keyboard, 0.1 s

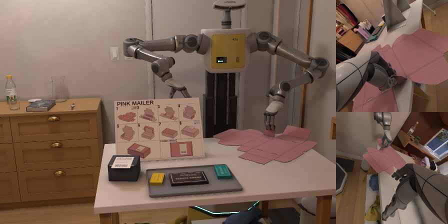R 53 441 1896, 0 100 0, 90 0 -44, 104, tips 9 -10 133, 25 113 135, 6 113 135, -11 114 131. L 550 578 1857, 1 100 2, 67 -2 74, 0, tips 17 -41 134, 26 -54 135, 6 -56 134, -11 -56 132. Base. Camera 633, -1 25 97, 100 2 0

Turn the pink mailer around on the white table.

L> a4 f1 q2
